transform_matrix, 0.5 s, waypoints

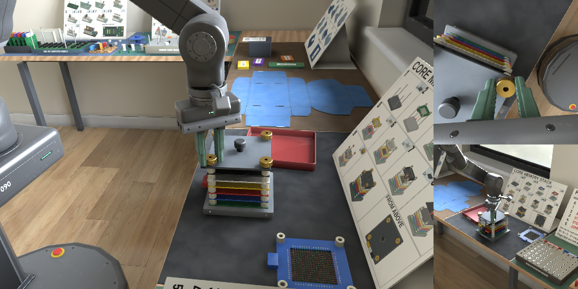R 606 29 879, 0 0 -100, -79 -61 0, 23. Base. Camera 789 -516 1241, -26 83 -50, 96 27 -4
matrix: 0.610 -0.792 -0.005 0.606 -0.792 -0.610 -0.002 0.029 -0.002 0.005 -1.000 0.879; gripper: 0.023
base: 0.000 0.000 0.000

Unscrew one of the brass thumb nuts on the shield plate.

matrix: 0.998 -0.056 -0.003 0.606 -0.056 -0.998 -0.005 0.030 -0.003 0.005 -1.000 0.880; gripper: 0.000
